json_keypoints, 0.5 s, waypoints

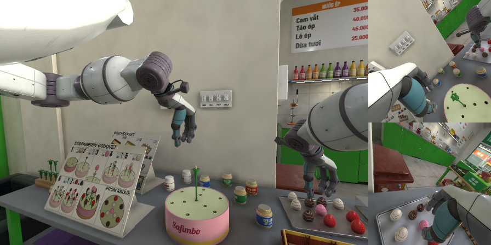R 801 -512 91, 1 1 -100, 63 -78 0, 47, tips 22 23 153, 34 90 155, 9 91 154. L 600 -57 302, 11 10 -99, -98 19 -9, 32, tips 21 -32 154, 33 -84 155, 9 -84 155. Base. Camera 34 -296 417, 92 37 -9, 37 -93 -2
{"right": {"points": [799.6, -512.5, 211.3, 780.2, -485.8, 91.1, 822.4, -537.9, 91.4], "thumb": [21.8, 23.4, 153.2], "index": [33.7, 90.5, 154.8], "middle": [8.7, 91.2, 154.5]}, "left": {"points": [586.9, -69.7, 420.2, 575.2, -52.6, 299.3, 625.6, -62.4, 304.0], "thumb": [20.9, -32.0, 153.6], "index": [33.2, -83.8, 154.7], "middle": [8.8, -84.0, 154.6]}, "base": [0.0, 0.0, 0.000]}

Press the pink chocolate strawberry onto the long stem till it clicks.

{"right": {"points": [800.2, -511.6, 210.5, 781.7, -486.2, 90.4, 822.0, -536.0, 90.7], "thumb": [21.8, 25.8, 153.1], "index": [33.7, 90.0, 154.3], "middle": [8.7, 90.2, 154.0]}, "left": {"points": [606.4, 119.8, 443.9, 592.4, 137.1, 323.2, 641.2, 120.0, 326.2], "thumb": [21.0, -32.0, 152.9], "index": [33.2, -83.7, 155.0], "middle": [8.7, -84.3, 154.5]}, "base": [0.0, 0.2, 0.000]}
